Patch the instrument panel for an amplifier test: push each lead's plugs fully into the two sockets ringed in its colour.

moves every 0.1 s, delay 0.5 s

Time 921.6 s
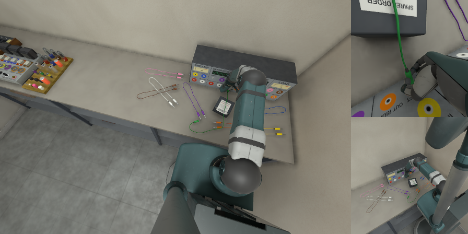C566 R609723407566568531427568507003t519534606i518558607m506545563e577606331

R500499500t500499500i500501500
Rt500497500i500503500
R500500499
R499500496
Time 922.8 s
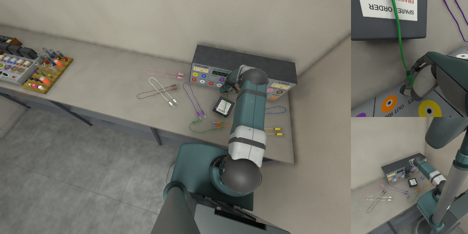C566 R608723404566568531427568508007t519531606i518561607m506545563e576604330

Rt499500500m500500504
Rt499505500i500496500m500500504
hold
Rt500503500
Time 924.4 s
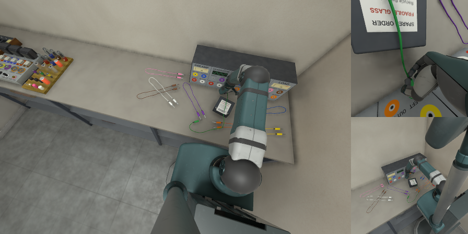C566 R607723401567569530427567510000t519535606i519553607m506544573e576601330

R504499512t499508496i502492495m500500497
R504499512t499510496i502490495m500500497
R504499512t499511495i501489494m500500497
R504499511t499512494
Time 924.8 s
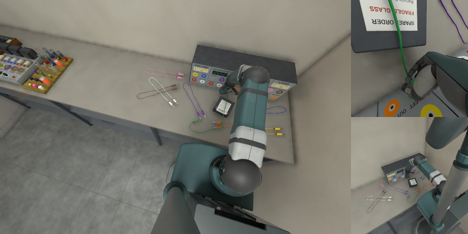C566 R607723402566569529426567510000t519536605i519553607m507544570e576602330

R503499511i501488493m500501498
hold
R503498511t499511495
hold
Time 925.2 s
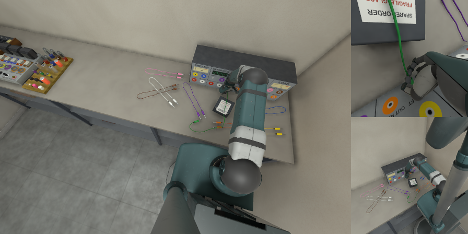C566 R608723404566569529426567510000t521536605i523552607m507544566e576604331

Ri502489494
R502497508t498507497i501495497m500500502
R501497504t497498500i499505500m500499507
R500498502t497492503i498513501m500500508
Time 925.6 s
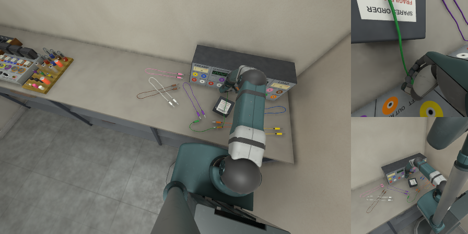C566 R608724405566569529426567509000t520537605i519552607m507545563e576606331

R499498501t497491502i498514501m500499508
R499498499t496490502i498512501
R499497498t496492501i499504500m500500503
R494494494500499500500t499498500
R490490494500498500500t500501499i500498500
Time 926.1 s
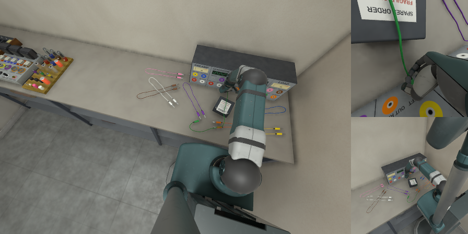C566 R608723405566569530426567509000t520536605i519553607m507544565e576604331

R492492495t501503499i500499500
Rt501502500
R500500500
hold
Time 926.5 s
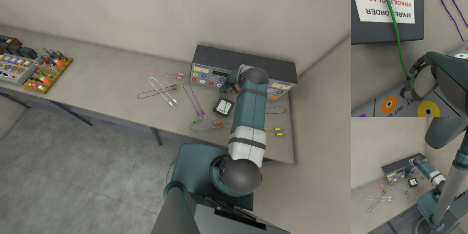C566 R607722404566568530427567510016t516525607i517568607m507544574e576601330

Rt500499500i500501500
R497494499
R494488499500499500500
R487485498500498500500
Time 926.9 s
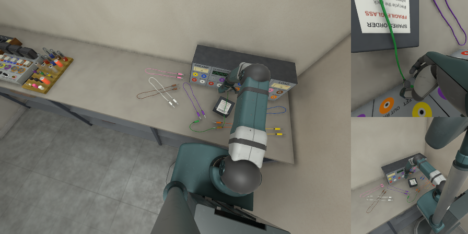C566 R605720402566568531427567509013t517527606i517566607m507544574e575598330

R479486497500497500500
R470487496502499501500
R463486495504502502500
R457485490506505504500
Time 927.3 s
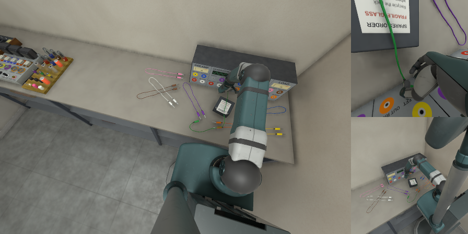C566 R605719402566568531426567508014t517527607i517567607m507544574e575597330

R454485483508508505500
R456487473509510506500
R461490465509511507500
R466491460509512508500
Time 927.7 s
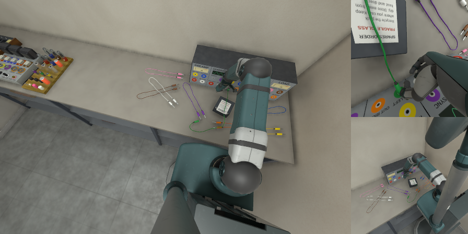C566 R596713401565568534426567507014t517527606i517567608m507544574e570590329

R469492457509512509500
R470493456508512510500
R471494455508511510500
R472494455508510510500
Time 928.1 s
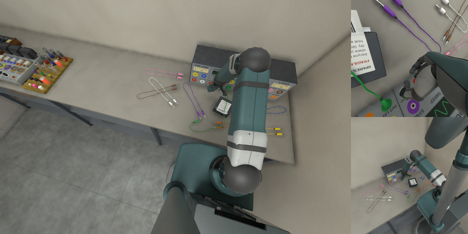C566 R578707394564569534423560522014t517527606i517567608m507544574e561578326

R472493455508510511500
R472496455507509512500
R473501455507508512500
R476514461507508513500
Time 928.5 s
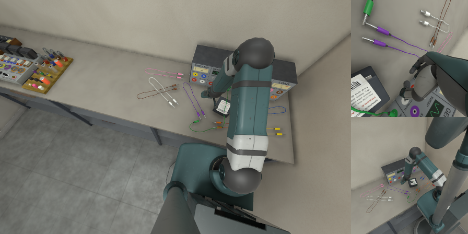C566 R563703374560573533422544546014t517527606i517567608m507544574e553566320

R481528469506509514500
R489539482506510513500
R495544492505511512500
R499541498504508508500
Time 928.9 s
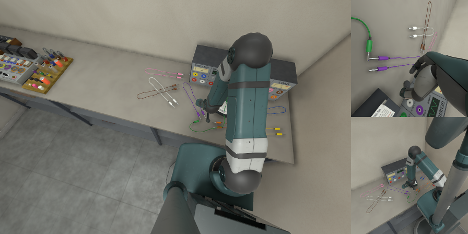C566 R552701357553578533424527559014t517527606i517567608m507544574e548563318

R500535500
R499523500
hold
hold
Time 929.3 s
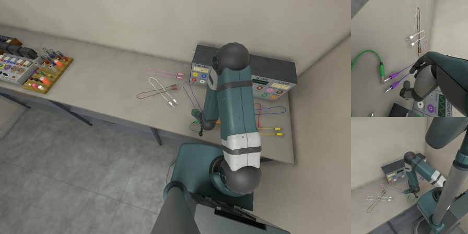C566 R544712344543584534429507570014t517527606i517567608m507544574e543577326

hold
R499506498503496497500
R498512497505493494500
R498513498504494495500
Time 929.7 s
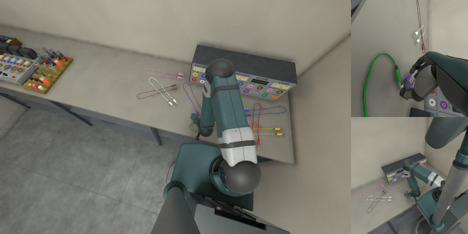C566 R544727343539585535434499575014t517527606i517567608m507544574e542596332

R499512500
R500510500
R500507500
R500503500
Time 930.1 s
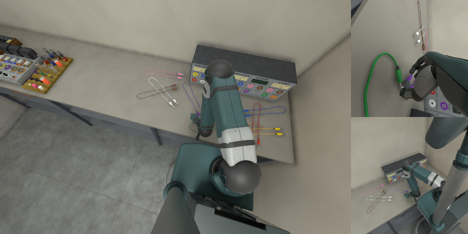C566 R544727343539584537432499574014t517527606i517567608m507544574e541597332

hold
R500500500
hold
Rt500505500i500495500
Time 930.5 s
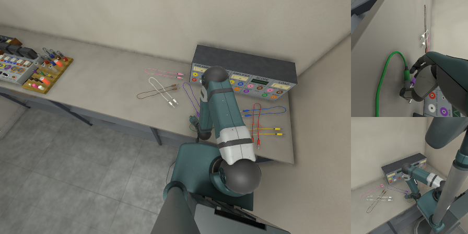C566 R543733343541581542429500570014t517527606i517567608m507544574e540605333

hold
R500501500
Rt500498500i501495500
R500500500i501495500
Ri500499500
Rt501505498i501496498m500500499
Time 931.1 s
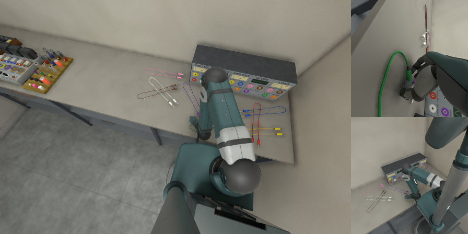C566 R543733343541581542429500570013t517527607i517566608m507544574e541605333

Rt501510496i501493496m500500497
Rt500504500i500496500m499500500
Rt500502499i500498499
Rt501508496i502492496m500500499
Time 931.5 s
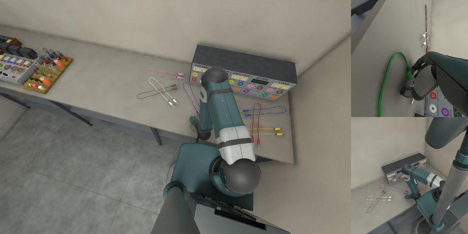C566 R543734343541581542429500570008t517529607i518560608m507544574e540605333

Rt502515492i503487492m500500497
Ri503486492
Rt501517491i503484491m500500497
Rm500500497
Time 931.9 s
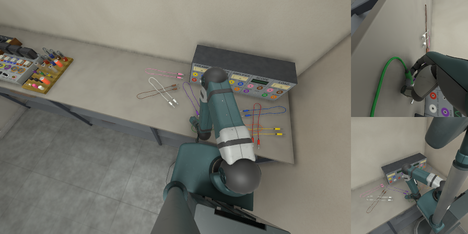C566 R543734343541581542429500570005t518532606i518558607m507544572e540605333

R500501500t501517490m500500497
Rm500500497
hold
Rm500500497
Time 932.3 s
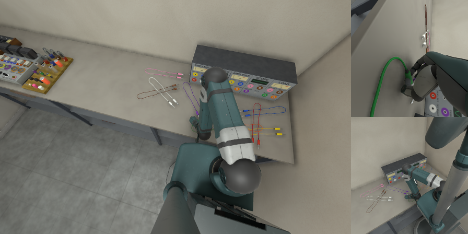C566 R543733343541581542429500570004t518532607i518558607m506544570e540605333

R500500500
R500495500
R501488500m500501498
R502482500
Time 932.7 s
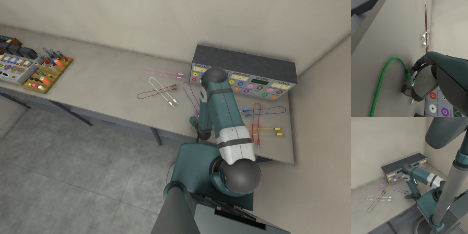C566 R543733343541581542429500570004t518532607i518558607m506544567e540605333

R505479499500501499500
R515479496499501497500
R525481494499502494500
R537484491497503492500
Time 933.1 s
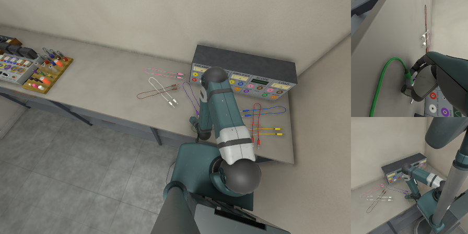C566 R543733343541581542429500570004t518532607i518558608m506544564e540605333

R545487489496504490500
R550488488495505490500
R552489488495506490500
R553490488494506490500
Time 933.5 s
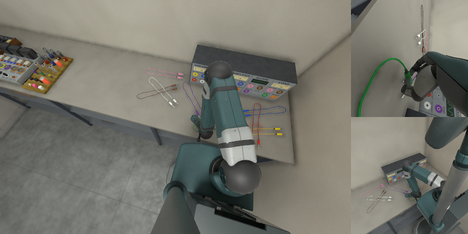C566 R547723342544580540430503571004t518532607i518558608m506545563e545594332

R553490489493506490500
R553488491493505491500
R554488491492505492500
R554488492492505492500
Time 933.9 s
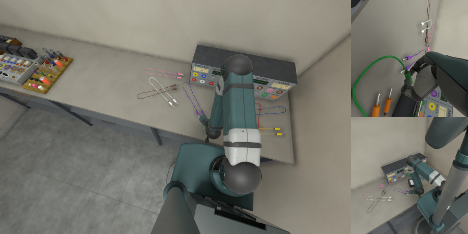C566 R563718338555576534434514574004t518532607i518558608m506545563e557588331

R554487493492504493500
R554487493492503494500
R554487493491502494500
R554487493491502495500
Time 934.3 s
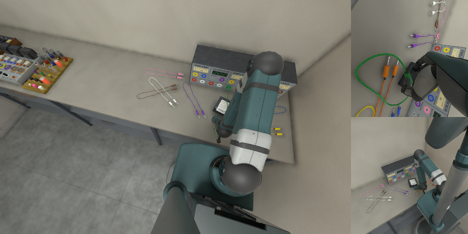C566 R588713332569570521444532577004t518532607i518558608m506545563e579578322

R554487493491501496500
R554488495491500496500
R554490498491498496500
R554495506491496497500
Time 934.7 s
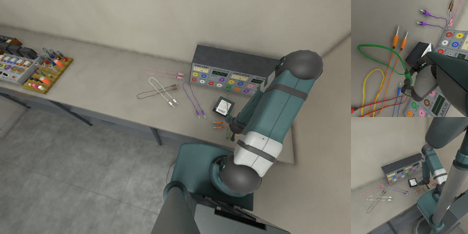C566 R607708330575565511451544575004t518532607i518558608m506545563e589571314

R552501515491494497500
R545509524492491498500
R539515531492489498500
R534518536492487498500
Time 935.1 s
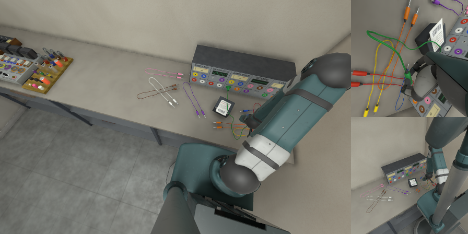C566 R629703327579561502455557569004t518532607i518558608m506545563e597565303

R530519539492486498500
R527520541492485498500
R525521542492485498500
R522522544493484498500
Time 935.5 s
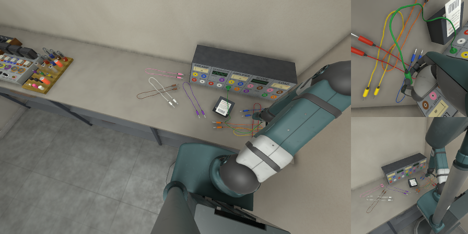C566 R651703333582558502452567557004t518532607i518558608m506545563e603568300

R518521545493484498500
R514518545493484499500
R512514543494486499500
R510509536497490499500
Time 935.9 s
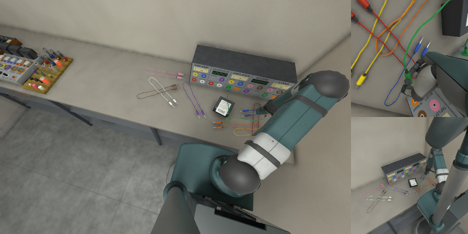C566 R664711349582556511444574538004t518532607i518558608m506545563e608582305

R508505528500495499500
R504501516501498499500
R501500506
hold
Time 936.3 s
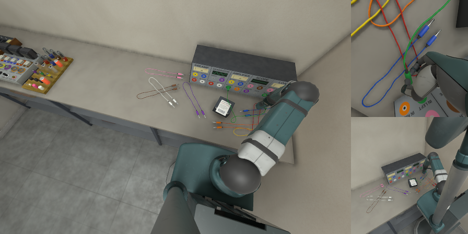C566 R673720368579557524439577516004t518532607i518558608m506545563e609601311

hold
R500499501501498498500
R500499502502496496500
R500500503502495496500
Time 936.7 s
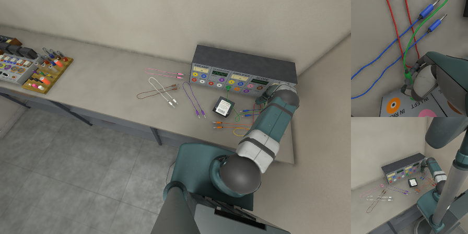C566 R676723380577557529438578507004t518532607i518558608m506545563e608615314

R500500503502496496500
R500500505
R501500507501499499500t501517488i503485491
R502500506
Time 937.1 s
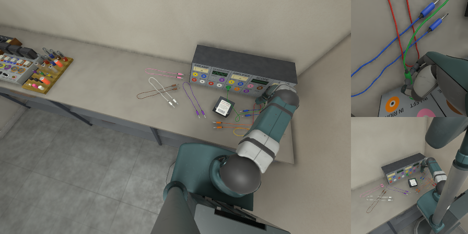C566 R676723381577555531440580507004t518532607i518558608m506545563e607614314

R502500505
hold
hold
hold
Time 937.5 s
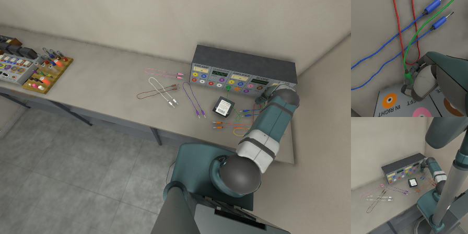C566 R676723383578551536443582507004t518533607i519558608m506545563e607614314

R501500503t501520487i503481488
R502500505499500501500t501520486
R502500506
R502500506i503481487
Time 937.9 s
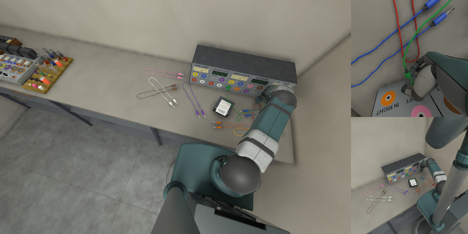C566 R677723385578551537443582507004t518533607i519558608m506545563e607616314

R502500507500500501500
R502501507
hold
R501500502500500500500
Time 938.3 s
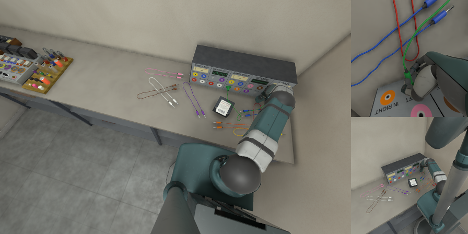C566 R677723386577552536443582506004t518533607i519558608m506545563e607618314

hold
hold
R501500500t500511493i501489494
R501500499t499500500i500499500
